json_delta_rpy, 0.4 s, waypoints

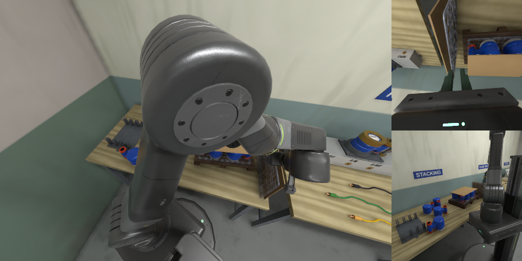R -226 -488 264, 17 -59 -79, 89 44 -14, 16. Base. Head -53 49. Camera -125 -64 750, 40 -52 -76, -80 -60 0

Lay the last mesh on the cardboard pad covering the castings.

{"arm": {"position": {"x": -15.6, "y": -13.3, "z": -9.5}, "rotation": {"roll": 1.2, "pitch": -8.1, "yaw": -4.5}}, "base": {"forward": 0.0, "left": 0.1, "turn_left": 0.0}}
